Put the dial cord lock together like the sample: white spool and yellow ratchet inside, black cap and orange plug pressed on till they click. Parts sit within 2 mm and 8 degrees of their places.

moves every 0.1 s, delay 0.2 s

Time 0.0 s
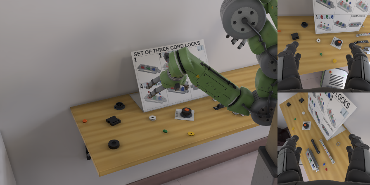C529 R616623593439579495509513599126t518426647i518574647m482574647r482426647e663602525 L528637504491573568597490524126t518574647i518426647m482426647r482574647e601626449

R500499499 L500499499
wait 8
R502500498 L500501499t500499500i500501500m500501500r500499500
R507501495501504500500 L499504502t500494500i500506500m500506500r500494500
R515503492502508500500 L498507505499499500500t500488500i500512500m500512500r500488500
R524508486502512499500 L497510508t500489500i500512500m500512500r500488500
R531512479503514499500 L496513510499499501500t500491500i500511500m500511500r500489500
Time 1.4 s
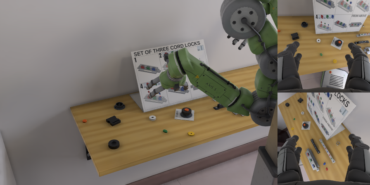C529 R619624592439579500515512598126t518426647i518574647m482574647r482426647e665606522 L527639505490574567597490524119t518568647i518433647m482433647r482567647e600627447

R534517473503516499500 L496515511498499501500t500494500i500511500m500511500r500489500
R534521470503517498500 L496515512498499501500t500495500i500511500m500511500r500489500
R532525470503517498500 L495516513499499501500t500495500i500511500m500511500r500489500
R529527472503517498500 L495517513499499501500t500493499i500511497m500511497r500489497
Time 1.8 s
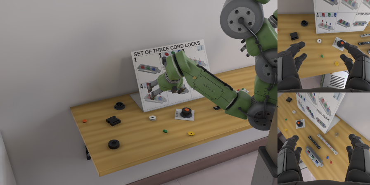C529 R634631582442580518538507592126t518426647i518574647m482574647r482426647e670622505 L525645510489575565596492526095t518557647i518447647m482447647r482553647e598629444

R526528475502517498500 L495516513498499501500t500492500i500511493m500511493r500489493
R524528477501517497500 L495516513498498501500t500491500i500512487m500512487r500488487
R521525481501515498500 L494516513t500491498i500512487m500512487r500488487
R518521484501513498500 L495516513499499501500t500491494i500511491m500511491r500489491
